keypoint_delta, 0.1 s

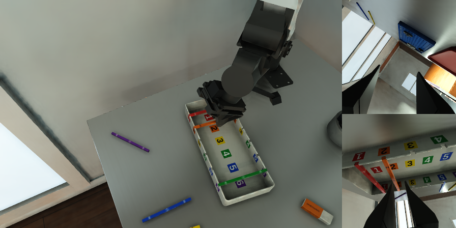R 103 525 346, -48 87 -14, 29 0 -96, 24. L 293 445 -70, -91 40 -9, 27 40 -88, 75. Camera 584, -3 82 57, 100 4 0

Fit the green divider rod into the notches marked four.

R508491472502499497499499505 L500500500
